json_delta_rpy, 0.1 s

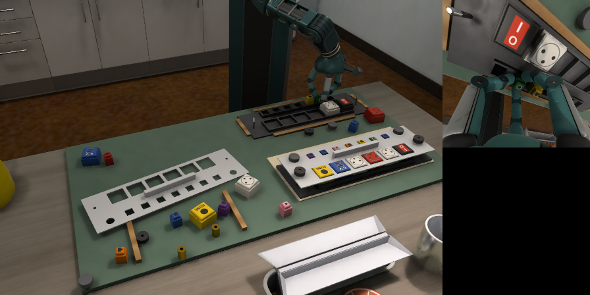R 157 283 793, 6 -7 -100, 64 -76 9, 17, tips 0 -12 149, 16 9 151, -17 10 152. Base. Camera 1344 349 1457, -75 -27 -61, -33 94 -1

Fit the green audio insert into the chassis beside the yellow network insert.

{"arm": {"position": {"x": 0.9, "y": 0.5, "z": 6.0}, "rotation": {"roll": 0.0, "pitch": -0.1, "yaw": -0.5}}}
